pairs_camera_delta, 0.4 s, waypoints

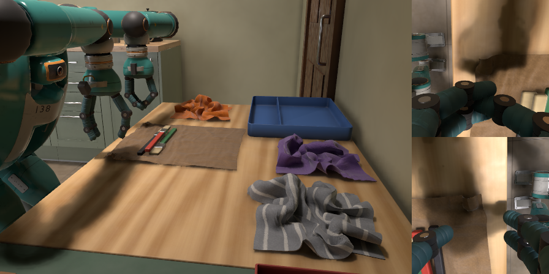R -234 -15 824, 1 94 33, -99 -5 17, 51, tips 0 -36 147, 12 31 153, -12 32 153. L -193 -91 1046, 2 95 32, 98 4 -17, 0, tips 0 0 135, 12 6 138, -12 6 138. Base. Camera 318, -1 -95 -32

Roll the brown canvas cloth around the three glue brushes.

R: position x=+0 y=+0 z=+0 grip=+76 thumb thumb_x=+0 thumb_y=-42 thumb_z=-3 index index_x=+0 index_y=+45 index_z=-6 middle middle_x=+0 middle_y=+44 middle_z=-6 | L: position x=+0 y=+0 z=+0 grip=+25 thumb thumb_x=+0 thumb_y=+23 thumb_z=+7 index index_x=+0 index_y=-26 index_z=+10 middle middle_x=+0 middle_y=-25 middle_z=+10 | base forward=+0 left=+0 turn_left=+0.0
